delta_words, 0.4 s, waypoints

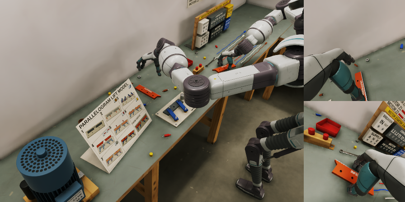R 562 1065 1589, -1 100 0, -47 0 88, 66, tips 22 15 153, 34 101 154, 9 101 154. L -12 929 1338, -1 100 0, 87 1 -50, 119, tips 21 13 152, 34 -128 154, 9 -129 155. Base. Camera 1085, 0 67 74, 100 0 0

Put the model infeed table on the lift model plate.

R down 2 tipaway 0 close 10t500505500i500494500m500495500 L right 0t500499500i500499500m500499500 B500500500
